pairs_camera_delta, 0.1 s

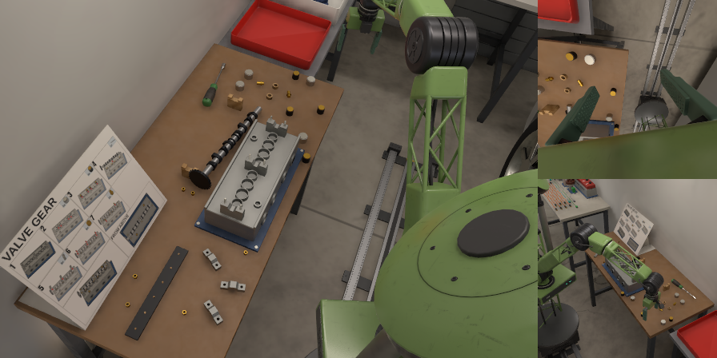R 295 -445 1594, -10 58 81, 99 7 8, 104. Base. Camera 1205, 11 -58 -81

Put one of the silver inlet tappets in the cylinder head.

position x=+0 y=+0 z=+0 rotation rx=+0.0 ry=-0.1 rz=+0.0 | base forward=-10 left=+5 turn_left=+6.4
